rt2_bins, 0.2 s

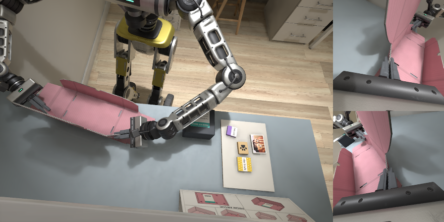R 506 -216 871, 31 83 -46, 91 -40 -12, 2. L 513 99 872, 27 -84 -46, -92 -36 12, 2. Base. Camera 657 304 1586, -39 -7 -92, -30 95 5

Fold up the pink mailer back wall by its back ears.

0 129 127 125 118 117 143 226 129 129 127 128 112 108 254 128 128 128
